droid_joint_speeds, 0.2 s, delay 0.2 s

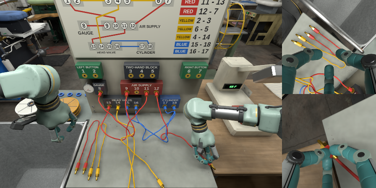R joints 76 40 -101 98 136 -127 68, 375 -283 938, -46 -31 -83, 66 51 -55, 3, tips 0 -6 142, 11 3 145, -11 3 144. L joints 94 57 -91 127 129 -120 0, 404 288 1099, 5 13 -99, 34 93 14, 27, tips 0 22 147, 18 -11 146, -18 -10 146. Torso joints 488. Base. Head 0 40. Camera 112 1 1532, 76 0 -65, 0 -100 0

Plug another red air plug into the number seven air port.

[0.27, 0.25, 0.69, 0.46, 0.26, -0.47, -1.16, 1.00, 0.000, 0.000, 0.000, 0.000, 0.000, 0.000, 0.000, 0.000, 0.000, 0.00, 0.00, 0.00, -0.01, 0.00, 0.00, 0.00, 0.81, 0.000, 0.000, 0.000, 0.000, 0.000, 0.000, 0.000, 0.000, 0.000, 0.000, 0.000, 0.000, 0.00, 0.00, 0.00]
